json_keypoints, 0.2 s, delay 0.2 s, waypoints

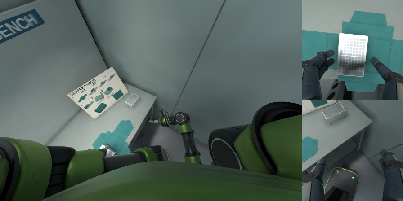R 370 -101 154, 53 22 -82, 38 -92 0, 126, tips 0 -75 146, 12 74 147, -12 74 147. L 165 331 80, 15 22 -97, 82 -57 0, 88, tips 0 53 145, 12 -52 146, -12 -52 146. Base. Camera 97 -9 907, 49 -6 -87, -12 -99 0
{"right": {"points": [305.9, -127.9, 251.7, 341.8, -33.9, 153.7, 397.4, -169.0, 153.3], "thumb": [0.0, -74.9, 145.6], "index": [11.5, 73.6, 146.7], "middle": [-11.5, 73.6, 146.7]}, "left": {"points": [147.3, 304.9, 195.4, 209.2, 300.2, 79.4, 120.8, 361.5, 79.6], "thumb": [0.0, 53.0, 145.2], "index": [11.5, -51.6, 146.5], "middle": [-11.5, -51.6, 146.4]}, "base": [0.0, 0.0, 0.000]}

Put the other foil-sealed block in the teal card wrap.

{"right": {"points": [306.6, -127.5, 251.5, 342.5, -33.5, 153.4, 398.2, -168.6, 153.1]}, "left": {"points": [147.6, 304.6, 218.1, 209.5, 299.8, 102.2, 121.4, 361.0, 102.3], "thumb": [0.0, 53.3, 145.2], "index": [11.5, -51.3, 146.5], "middle": [-11.5, -51.2, 146.4]}}
